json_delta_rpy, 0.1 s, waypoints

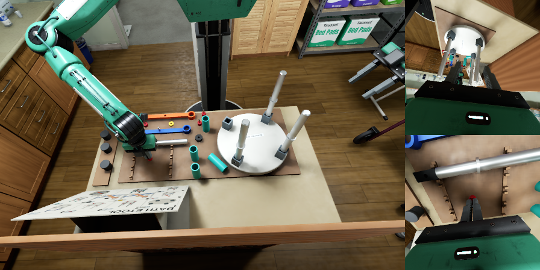R 529 -337 60, 0 1 -100, 4 100 0, 4. L 507 389 315, 9 -64 -77, 99 14 0, 56. Base. Camera 916 -107 766, -54 0 -84, 8 100 -5

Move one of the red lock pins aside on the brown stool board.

{"right": {"position": {"x": 2.0, "y": -0.9, "z": -10.8}, "rotation": {"roll": 0.0, "pitch": -0.3, "yaw": 0.0}, "grip": 0.00}, "left": {"position": {"x": 0.1, "y": 0.5, "z": -0.6}, "rotation": {"roll": -0.2, "pitch": 0.0, "yaw": -0.2}}, "base": {"forward": 0.4, "left": 0.6, "turn_left": 0.0}}
